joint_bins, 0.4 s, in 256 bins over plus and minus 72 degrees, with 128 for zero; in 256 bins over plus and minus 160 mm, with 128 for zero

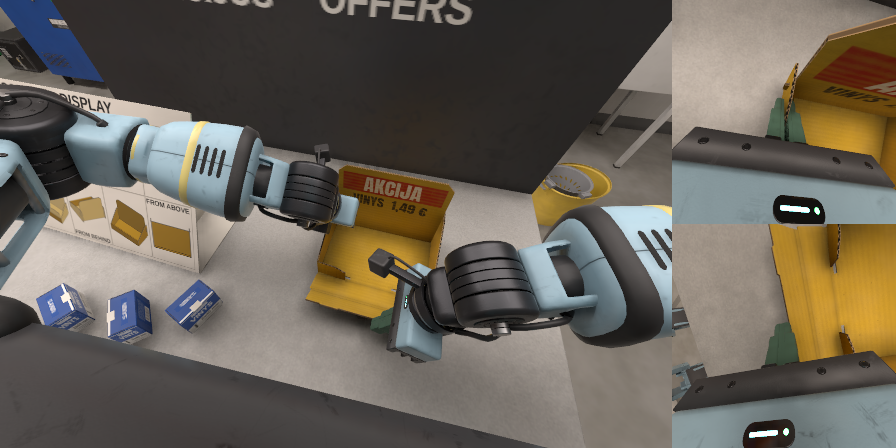R joints 119 32 -110 131 -109 52 19, 342 -23 856, 3 40 -92, 100 -8 -1, 0. L joints 116 30 -106 111 -132 71 88, 548 96 858, 54 -4 -84, -8 -100 -1, 2. Torso joints 401. Base. Head 12 52. Camera 189 16 1299, 60 13 -79, 21 -98 0

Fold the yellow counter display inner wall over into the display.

133 129 131 123 141 128 118 0 128 128 128 128 128 128 128 0 128 128 128 128 128 128
